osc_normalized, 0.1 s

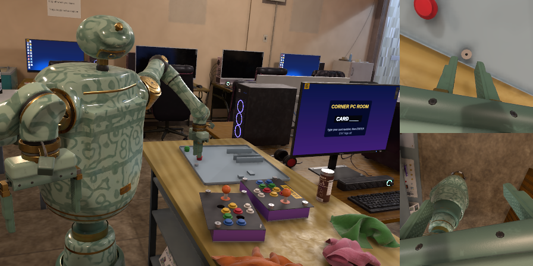R 274 -435 1111, 1 1 -100, -40 -92 -1, 110. L 146 590 910, 0 0 -100, 82 -57 0, 28. Base. Camera 765 -868 1463, -37 89 -27, 91 41 7

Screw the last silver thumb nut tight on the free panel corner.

[0.000, 0.000, 0.000, 0.000, 0.000, 0.000, -1.00, 0.001, 0.000, -0.008, 0.000, 0.000, 0.000, 0.49, 0.000, 0.000, 0.000]
